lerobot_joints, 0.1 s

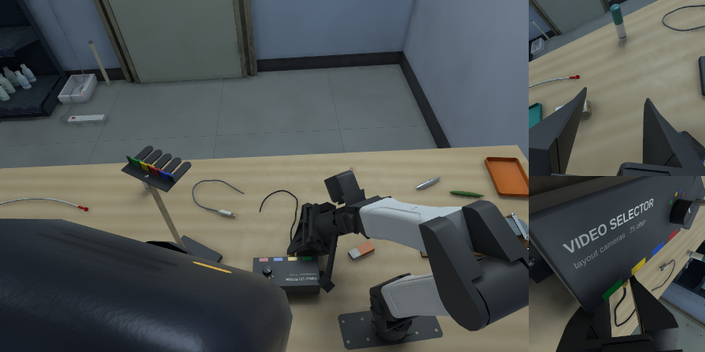R joints 15 -21 157 12 58 33, 239 -136 23, 29 64 -71, 2 74 67, 27. L joints -53 -47 161 34 39 99, 282 327 118, 82 -21 -53, -47 -78 -42, 75. Camera -151 -69 759, 65 -2 -76, -11 -99 -6
{"right_j1.pos": 15.3, "right_j2.pos": -21.0, "right_j3.pos": 157.2, "right_j4.pos": 11.6, "right_j5.pos": 57.5, "right_j6.pos": 32.6, "right_grip.pos": 37, "left_j1.pos": -52.8, "left_j2.pos": -47.3, "left_j3.pos": 161.3, "left_j4.pos": 34.4, "left_j5.pos": 38.5, "left_j6.pos": 98.6, "left_grip.pos": 100}

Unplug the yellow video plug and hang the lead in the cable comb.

{"right_j1.pos": 15.7, "right_j2.pos": -20.7, "right_j3.pos": 157.2, "right_j4.pos": 11.4, "right_j5.pos": 57.6, "right_j6.pos": 32.7, "right_grip.pos": 36, "left_j1.pos": -52.8, "left_j2.pos": -47.3, "left_j3.pos": 161.3, "left_j4.pos": 34.4, "left_j5.pos": 38.5, "left_j6.pos": 98.6, "left_grip.pos": 100}
